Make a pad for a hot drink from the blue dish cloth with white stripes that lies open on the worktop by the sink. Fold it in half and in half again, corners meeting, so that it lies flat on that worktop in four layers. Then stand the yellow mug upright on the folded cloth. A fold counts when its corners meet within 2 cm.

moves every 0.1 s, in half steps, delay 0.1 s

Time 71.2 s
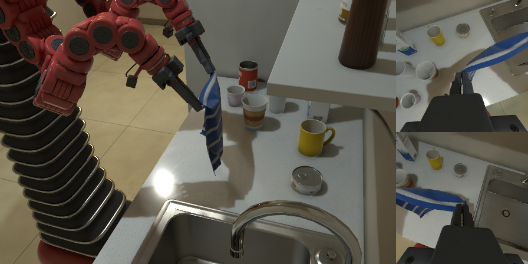C536 R496629448561579496492501400002e416606444 L505628496547583470445500416003e434602518

hold
hold
hold
hold
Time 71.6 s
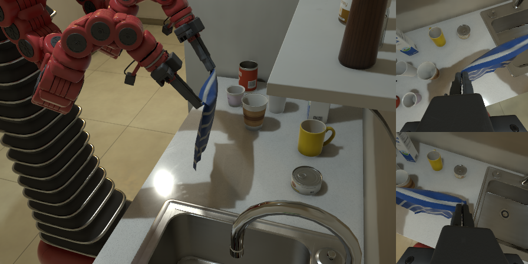C536 R495627448561579496493501400002e415604443 L505627496547583470446501416003e434600518

hold
hold
L497498505
hold
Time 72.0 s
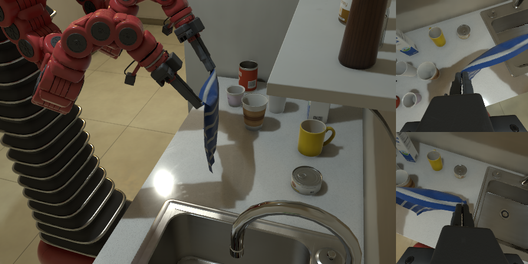C536 R495627448561579496493500400002e415604443 L505627496547583470446501416003e434600518

hold
hold
hold
hold
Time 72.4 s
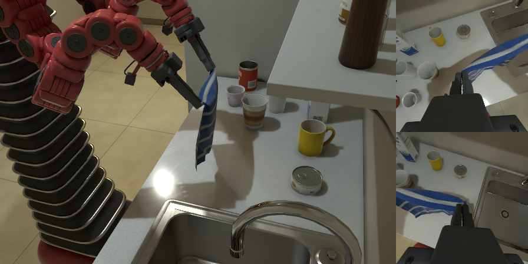C536 R495627448561579496493500400002e415604443 L505627496547583470446501416003e434600518

hold
hold
hold
hold
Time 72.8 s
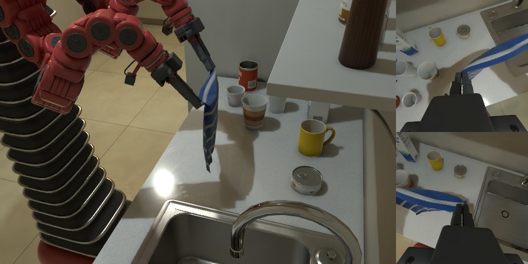C536 R495627448561579496493500400002e415604443 L505627496547583470446501416003e434600518

hold
hold
hold
hold
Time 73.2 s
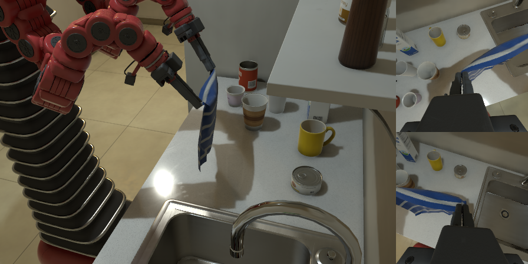C536 R495627448561579496493500400002e415604443 L505627496547583470446501416003e434600518

hold
hold
hold
hold
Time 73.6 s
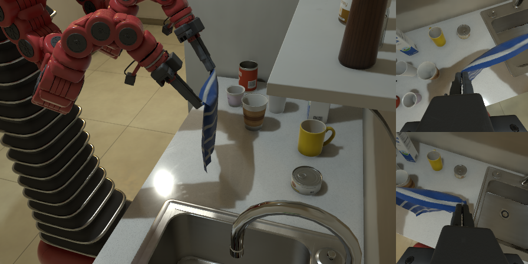C536 R495627448561579496493500400002e415604443 L505627496547583470446501416003e434600518

hold
hold
hold
hold
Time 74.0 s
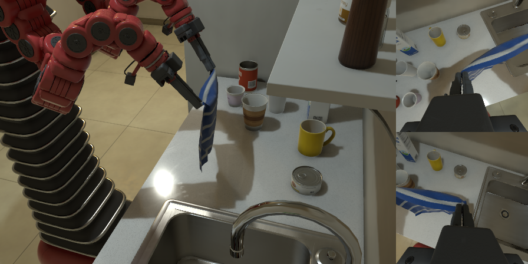C536 R495627448561579496493500400002e415604443 L505627496547583470446501416003e434600518

hold
hold
hold
hold
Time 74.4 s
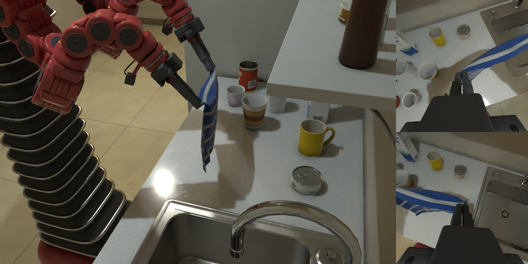C536 R495627448561579496493500400002e415604443 L505627496547583470446501416003e434600518

hold
hold
hold
R516514499 L513516500
R534532494 L532534498
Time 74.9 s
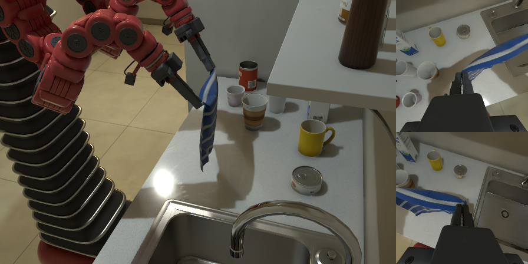C536 R495627448561579496493500400002e415604443 L505627496547583470446501416003e434600518

R554552490 L551554496497502501500e553550524
R563562489 L565564494497502501500e565554532
R571574486497504501500 L575572492497504501500
R575582483498506504500 L580580490500504500500
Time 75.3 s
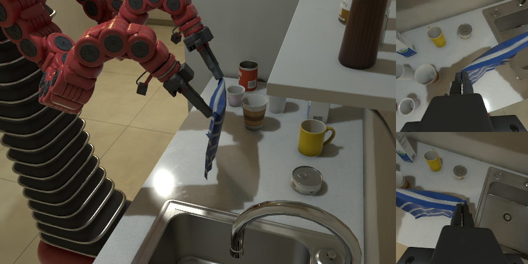C536 R504635446561579497493501400002e421609447 L512636495547583470445500416003e441607521

R580586481497506505500 L581584488499506502500
R580588481497506505500 L582588487499506502500
R579594483497506505500 L580590486497506501500
R577594484497508505500 L579592488497506501500
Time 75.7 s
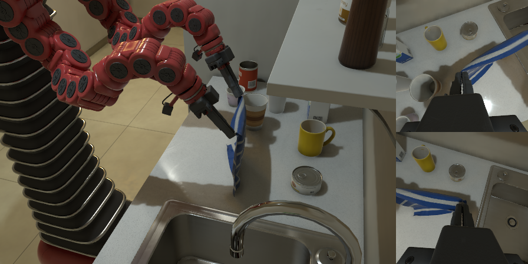C536 R518650443559581496491502400002e434617455 L527651492545584470443501418003e455615529

R572598484497508505500 L574596489499506502500
R564598487497508505500 L566596492499506502500
R526600497496506507500 L529594501499506502500
R481594506496506507500 L482592509498508504500
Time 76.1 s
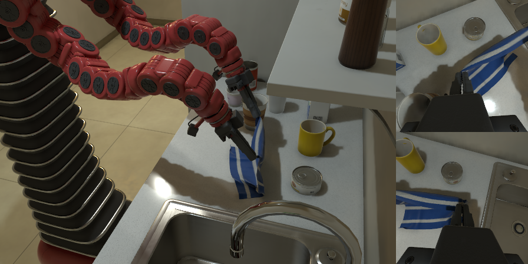C536 R531667439556583494487502401002e449620465 L541667489543585469440501420003e471620537

R430578511497506505500 L436574513
R406556514 L407558517
R405540516 L409538518
R424530514 L427528518
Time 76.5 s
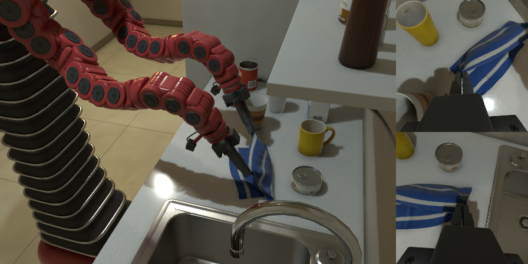C536 R525682441553584491484499401002e442631466 L534682491540585466437499423003e463631538

R455518509 L458516513
R481510506 L482508509
hold
hold
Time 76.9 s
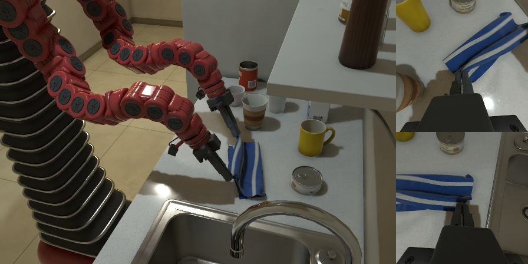C536 R514686443553585492484500401002e431637462 L524686493540585467437500422003e451636535

hold
hold
R488474503499500497500 L488474503499498497500
R476450504498500495500 L478450505498494495500
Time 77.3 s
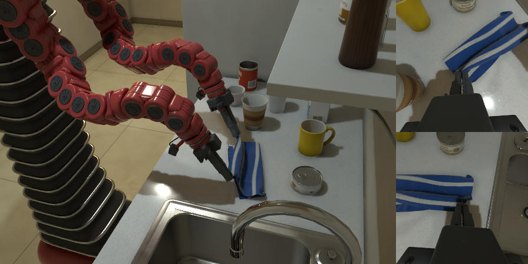C536 R515686443553585492484500401002e431637462 L524686493540585467437500422003e451636535

R462420506498498490500 L463422508495490491500
R450402507499498488500 L455402509495486488500
R442394510499496488500 L448390510493486488500
R441392511499496488500 L443390512495486488500
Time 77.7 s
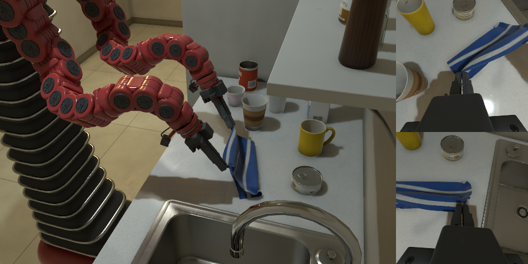C536 R510675444557582491484499401002e423633457 L519675494545583466440500420003e442633530

R438394512499498488500 L442392514495488488500
R436394513500498491500 L438392514495488491500
R433394514500498491500e471470473 L435392515495490491500e433444465
R429394512499498493500e442430459 L433392514495490491500e424426465
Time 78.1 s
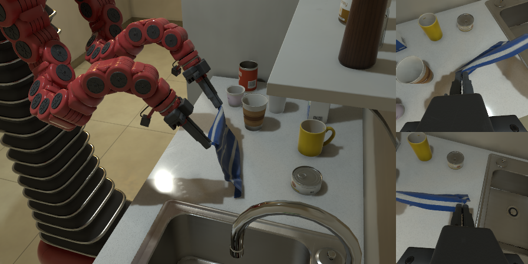C536 R499656446563577490485500401002e413626450 L509657496553578467446500416003e429625524

R429394512499498493500e454442471 L432396516497490492500e425428468
R432400511499498493500e471456468 L433400514497490492500e428428469
R446420511e497492483 L449418513496490494500e449446477
R469446505e451426476 L471444508e472470489
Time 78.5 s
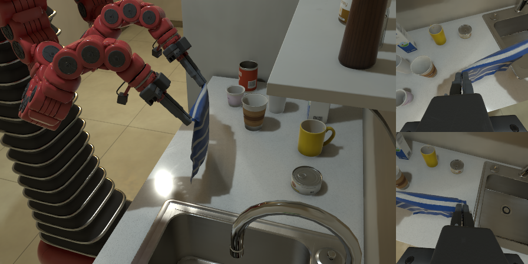C536 R487638448567574490486500401002e405617444 L497639498558574467450501413003e415613518

R504494500e461438488 L507492504500498500500e508496502
R536534495500502504500 L537534498503502504500
R560560491502502505500 L563560493504506506500
R579562485502502505500e536518518 L581560488504506506500e593548523
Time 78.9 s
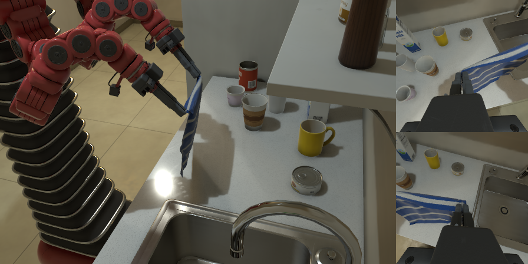C536 R486635449567574491487500401002e401610442 L496635498559574468452501412003e414610517

R594556481499502506500 L595554484502508505500
R603546477497504505500 L603546481502508505500
R609534477497504505500e631542550 L609536482500508504500e583514525
R612528476497504505500e633532556 L612528481500506504500e634512545
